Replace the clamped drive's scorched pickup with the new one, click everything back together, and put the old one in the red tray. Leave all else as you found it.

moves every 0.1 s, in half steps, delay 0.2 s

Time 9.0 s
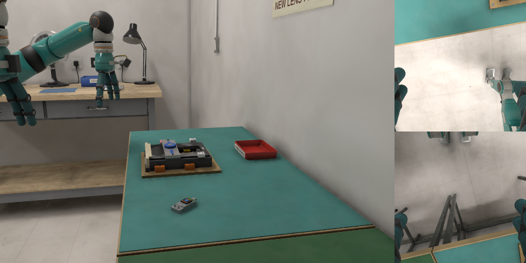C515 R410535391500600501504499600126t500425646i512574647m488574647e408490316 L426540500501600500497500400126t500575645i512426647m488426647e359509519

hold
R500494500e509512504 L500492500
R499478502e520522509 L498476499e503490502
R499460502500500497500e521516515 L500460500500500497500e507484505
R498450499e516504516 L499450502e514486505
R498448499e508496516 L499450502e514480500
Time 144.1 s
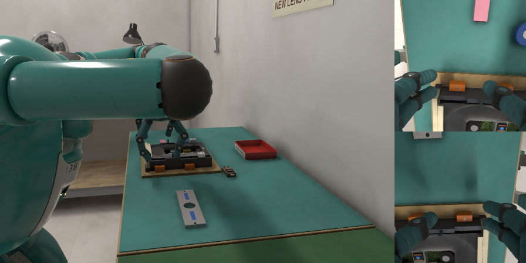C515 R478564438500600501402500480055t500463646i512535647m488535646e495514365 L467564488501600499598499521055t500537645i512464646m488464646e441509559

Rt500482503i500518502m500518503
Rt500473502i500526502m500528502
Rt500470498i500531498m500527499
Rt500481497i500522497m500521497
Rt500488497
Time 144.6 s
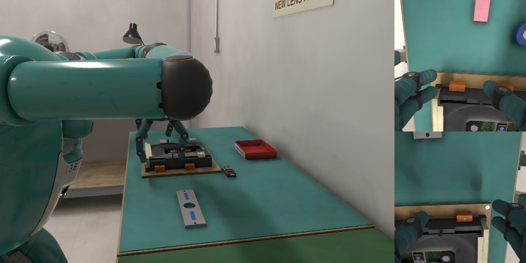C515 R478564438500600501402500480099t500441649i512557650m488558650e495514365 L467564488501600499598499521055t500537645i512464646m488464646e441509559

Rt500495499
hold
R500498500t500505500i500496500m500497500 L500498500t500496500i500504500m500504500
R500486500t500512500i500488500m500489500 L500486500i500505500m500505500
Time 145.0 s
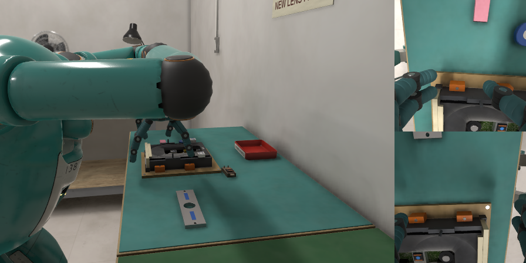C515 R478564438500600501402500480126t500425646i512574647m488573647e495514365 L467564488501600499598499521055t500537645i512464646m488464646e441509559

R501476499500504500500m500489500 L503474503t500499500i500501500m500501500
R503476494500512500500t500509499i500490499m500490499 L510474510499500501500t500494500i500504500m500504500
R504482490500522500500t500507499i500490499m500490499 L520482519t500498500i500502500m500502500
R507492484500536500500t500506500i500489500m500489500 L533492532500500503500t500493498i500506499m500506499e485492507
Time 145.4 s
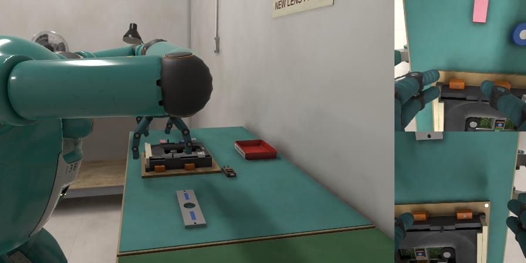C515 R478560438500600501402500482109t500436646i512562647m488562647e495512364 L468561488501600499598499521049t500534645i512467646m488467646e440507559

R511498477500552500500t500506500i500488500m500488500 L546498544502502504500t500501500i500501500m500500501e486492506
R514500471499564501500t500507500i500487497m500488498 L556500554502502504500i500499501m500499501
R515500467499572501500t500508500i500488493m500488494e492488465 L559500560502502504500
R513502466500576500500t500508500i500487486m500487487e491488461 L552506553m500499500
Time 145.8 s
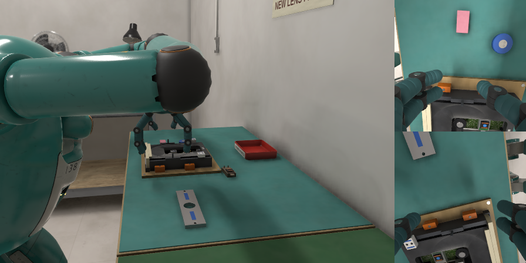C515 R480559434500600501401500515087t500444646i512548646m488549647e494511359 L476559496498600499598502520042t500530645i512471646m488470647e437505560

R513500466500578500500t500508498i500495493m500495493e489490462 L540512539501500501500
R513500466500578500500t500509494i500496493m500497493e489494465 L526526525501500501500
R516500466500576500500t500509491m500498496e488492463 L516540515
R516502466499576501500t500509490e488494466 L507544507500500500500
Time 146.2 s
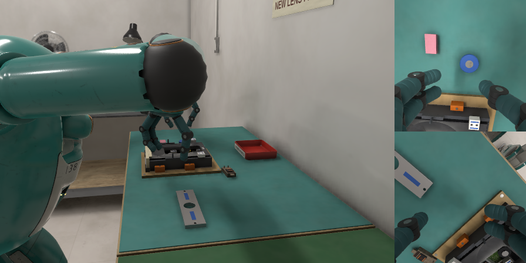C515 R483559426500600501426499567063t500454645i512535635m488536636e492508350 L486561507496600499598504519046t500532645i512469647m488469647e437507561

R515498467499578501500t500504494m500499498e487490468 L503536503
R513500466499578499500t500503495e485490466 L500522500
R513500466499576499500t500503498i500499499m500499499e485492466
R516500466500578500500t500507500i500494498m500494498e484494465
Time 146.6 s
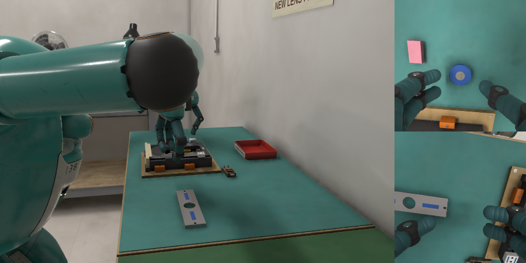C515 R487559419499600500476500597051t500464634i512533632m488533632e489507342 L488569508496600499598504519046t500532645i512469647m488469647e437510561

R516500466500578500500t500500499i500501500m500501500e482492466
R515500467500578500500i500502501m500502501e481488465
R513500466500576500500m500503501
R513500466499576499500t500499499
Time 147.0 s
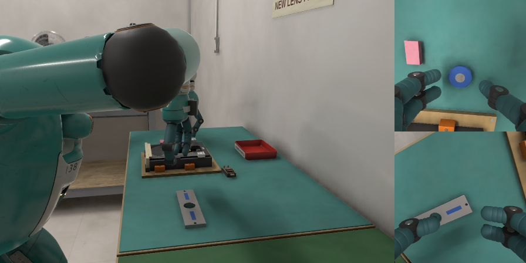C515 R490559411500600500535500594046t500468632i512531631m488531631e485505335 L488569508496600499598504519046t500532645i512469647m488469647e437510561

R515500467499578499500
R513500469500574500500
R512500470500566500500
R512506476500554500500
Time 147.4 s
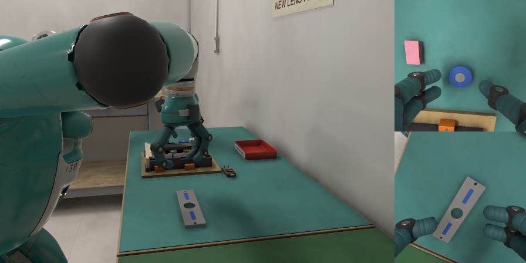C515 R493559404500600500581500559049t500466631i512533632m488533632e481503328 L488570508496600499598504519046t500532645i512469647m488469647e437510561

R510516481500544500500
R505532489500530500500
R501544493500516500500
R501546496e500512497
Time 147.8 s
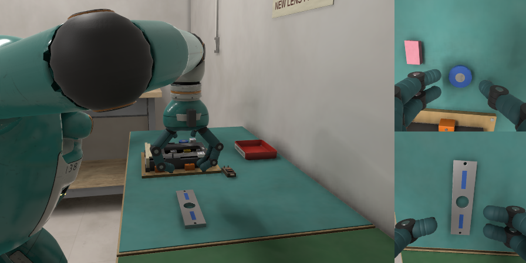C515 R496561399500600500597500523049t500466631i512533632m488533632e479505325 L488570508496600499598504519046t500532645i512469647m488469647e437510561

R500540500
R499522501499500499500
hold
R500500500500500500500
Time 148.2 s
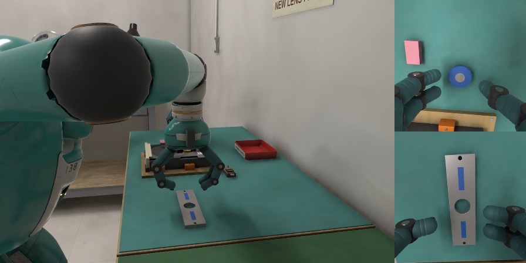C515 R496570398500600500598500519049t500466631i512533632m488533632e479507325 L488570508496600499598504519046t500532645i512469647m488469647e437510561

hold
hold
R503510500
R504524501
R504534501
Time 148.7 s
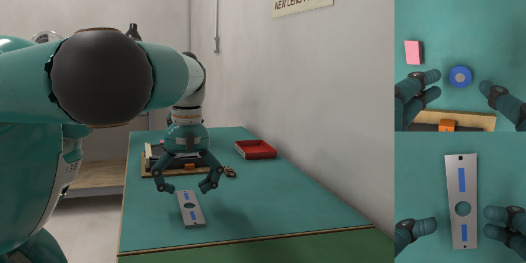C515 R496572398500600500598500519049t500466631i512533632m488533632e479508325 L488570508496600499598504519046t500532645i512469647m488469647e437510561

R503538500501498499500
R503534500
R501526499
R500512500
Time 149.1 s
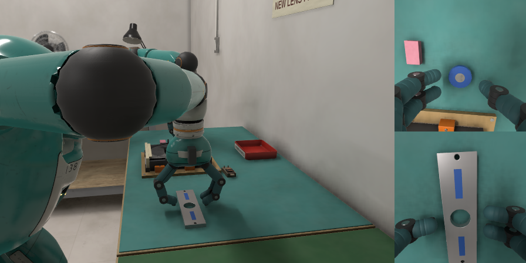C515 R497579398500600500598500520049t500466631i512533632m488533632e480512325 L488570508496600499598504519046t500532645i512469647m488469647e437510561

R500504500
hold
hold
Rt500505499i500495499m500495499
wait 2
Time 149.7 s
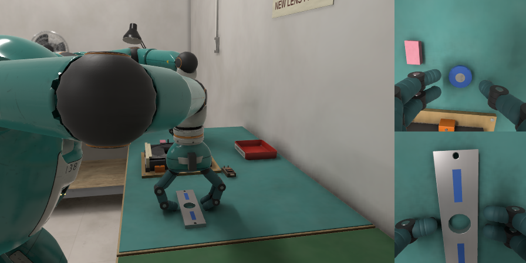C515 R497581398501600501598499520047t500467630i512532632m488532632e480513325 L488570508496600499598504519046t500532645i512469647m488469647e437510561

Rt500505500i500495500m500495500
Rt500506500i500495500m500495500
Rt500503500i500495500m500495500
Rt500501499i500499499m500499499
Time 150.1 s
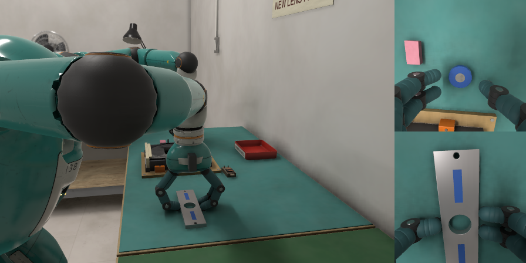C515 R497581398501600500598499520036t500473630i512526631m488526631e480513325 L488570508496600499598504519046t500532645i512469647m488469647e437510561

Rt500503498i500497499m500497499
Rt500506497i500495498m500496498
Rm500495498
R500494500t500507498i500494498m500494498
R500482500
R500472500
R500470500
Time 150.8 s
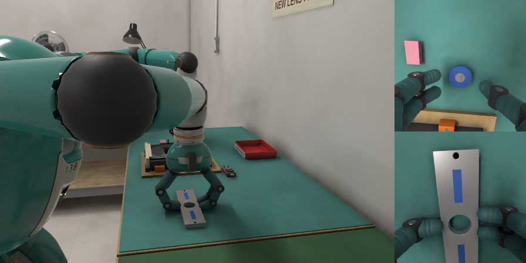C515 R497579398501600500598499520035t500473629i512526630m488526630e480512325 L488570508496600499598504519046t500532645i512469647m488469647e437510561

R500478500
R500490500
hold
hold
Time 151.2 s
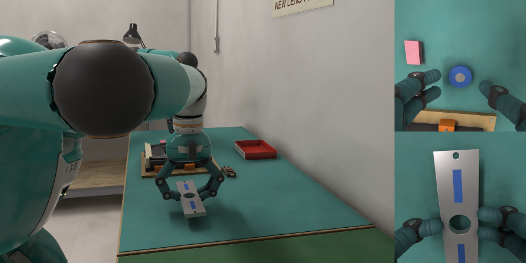C515 R497575398501600500598499520035t500473630i512526630m488525630e480510325 L488570508496600499598504519046t500532645i512469647m488469647e437510561

R501484501
R501466501
R500450503
R497442509
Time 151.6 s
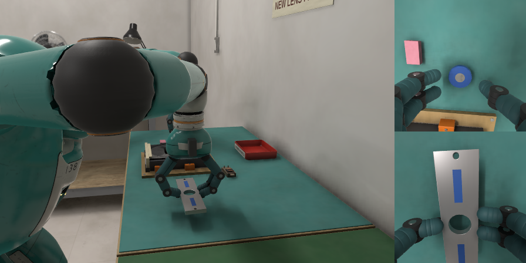C515 R497571398501600501598499520035t500473630i512526630m488525630e479508325 L488570508496600499598504519046t500532645i512469647m488469647e437510561

R493446524
R491458541500500503500e521476536
R487476557
R483490570
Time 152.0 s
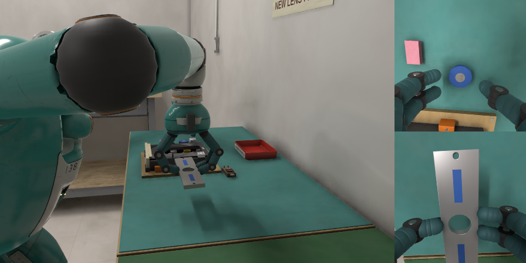C515 R496561402500600501598500520035t500473630i512526630m488525630e480505327 L488570508496600499598504519046t500532645i512469647m488469647e437510561

R479498582
R478500592500502500500
R477500600
R475500601500500503500
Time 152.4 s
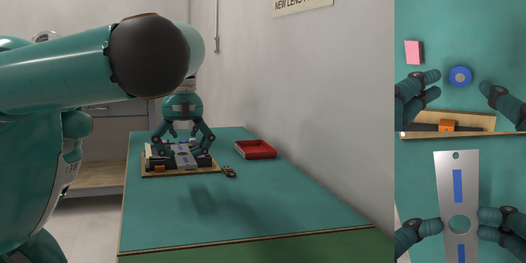C515 R491559421499600500598501519035t500473630i512526630m488525630e490503346 L488570508496600499598504519046t500532645i512469647m488469647e437510561

R475500601e519494601
R475500598
R477500597
R477500594
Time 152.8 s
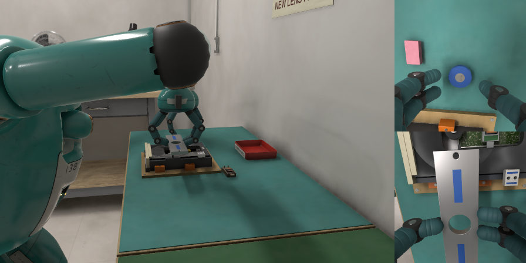C515 R485559444498600500598502519035t500473630i512526630m488525630e494502369 L488570508496600499598504519046t500532645i512469647m488469647e437510561

R480498578501500501500
R486504561
R490514543
R494526527500500500500
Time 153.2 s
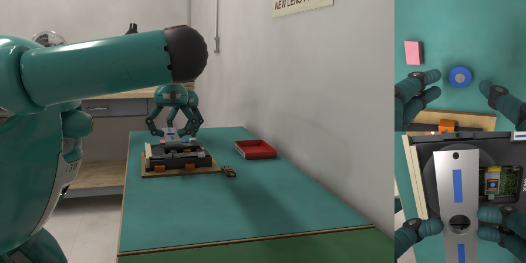C515 R480559461497600499598503519035t500473630i512526630m488525630e493503387 L488570508496600499598504519046t500532645i512469647m488469647e437510561

R497534514
R499532504
R500520500
hold
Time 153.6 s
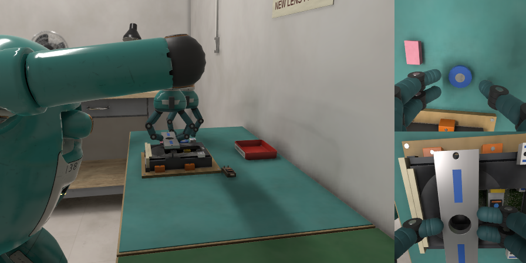C515 R479565465497600499598503519035t500473630i512526630m488525630e493507391 L488570508496600499598504519046t500532645i512469647m488469647e437510561

hold
hold
R500504500501500499500
R501508499
R501510499501500499500
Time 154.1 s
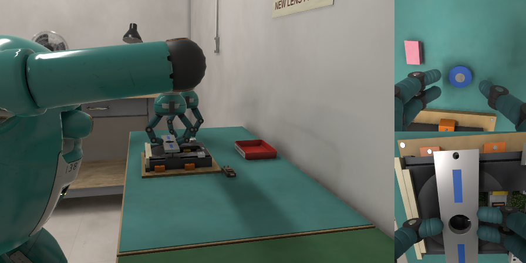C515 R479567465497600500598503519035t500473630i512526630m488525630e493508391 L488570508496600499598504519046t500532645i512469647m488469647e437510561

R500510500
R500506500
hold
hold
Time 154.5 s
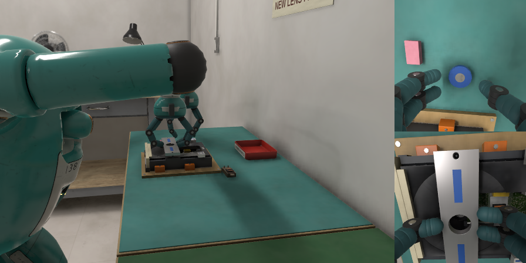C515 R480569465498600500598502519035t500473630i512526630m488525630e493509390 L488570508496600499598504519046t500532645i512469647m488469647e437510561

R500506500t500503498i500497499m500498499
R500510500t500501500i500499500m500499500e500498500
Rt500498500i500502500m500501500
Rt500497500i500503500m500503500
Rt500496500i500504500m500504500
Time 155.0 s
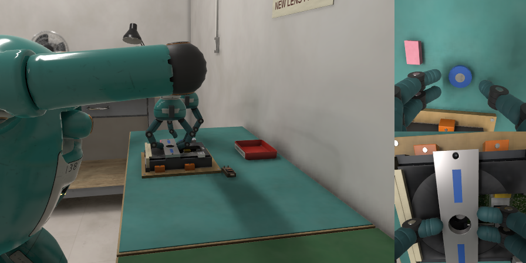C515 R480570465498600500598502519036t500472630i512526631m488526630e493509390 L488570508496600499598504519046t500532645i512469647m488469647e437510561

hold
R500492500t500498500
R500484500500500497500m500501500
R500482500i500501500m500501500
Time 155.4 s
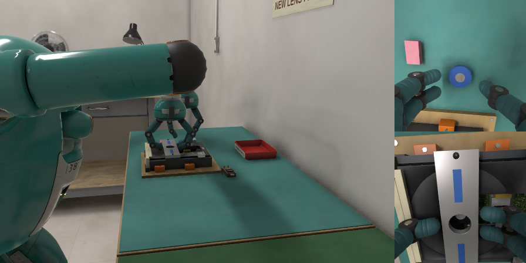C515 R480570465498600500598502519044t500468630i512530631m488530631e493508390 L488570508496600499598504519046t500532645i512469647m488469647e437510561

R499484499500500497500
R499490499499500499500
hold
hold
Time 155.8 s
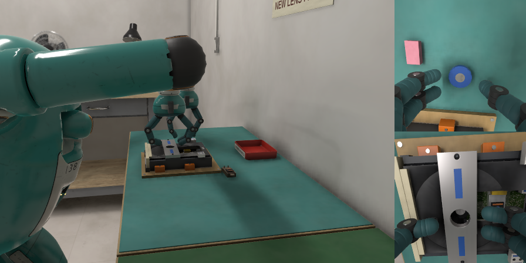C515 R479566465500600500598500519045t500468630i512531631m488530631e493506390 L488570508496600499598504519046t500532645i512469647m488469647e437510561

Rt500503500i500496500m500496500
Rt500510500i500488500m500488500
Rt500513500i500488500m500488500
Rt500511500i500488500m500489500
